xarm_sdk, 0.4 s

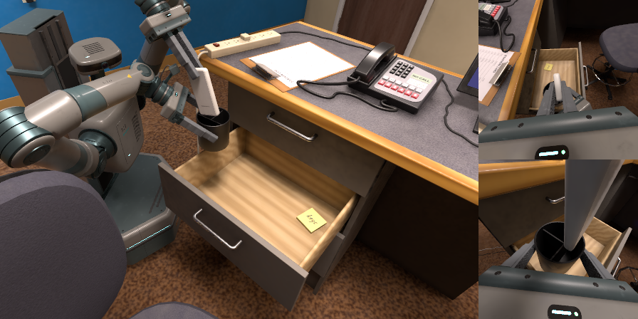R 501 -170 308, 81 7 -58, 9 -100 0, 102. L 458 -181 494, 60 -28 -75, -42 -91 0, 15. Camera 646 -923 908, -6 72 -69, 99 12 5
right.set_servo_cartesian([500.9, -169.9, 307.8, -179.8, -54.2, 4.8])
right.set_gripper_position(677)
left.set_servo_cartesian([457.6, -180.8, 493.8, 179.9, -41.7, -24.7])
left.set_gripper_position(103)

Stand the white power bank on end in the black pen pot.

right.set_servo_cartesian([500.7, -170.0, 308.3, -179.8, -54.3, 4.8])
right.set_gripper_position(653)
left.set_servo_cartesian([460.4, -179.7, 475.7, 179.8, -40.9, -26.2])
left.set_gripper_position(0)
